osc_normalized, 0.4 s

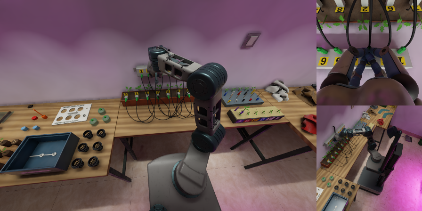R 676 80 292, 61 -4 -79, 60 67 43, 0, tips 0 -14 160, 14 0 160, 0 -2 153, -12 0 159. Base. Head -8 50. Camera 14 152 724, 64 -9 -76, -14 -99 0

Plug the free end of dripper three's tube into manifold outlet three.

[0.062, -0.001, -0.003, 0.010, -0.035, 0.002, 1.00, 0.000, 0.081, -0.112, -0.089, 0.000, -0.188, 0.000, -0.097, -0.171, 0.089, 0.000, -0.182, 0.000, 0.000, 0.000, 0.000, 0.000]
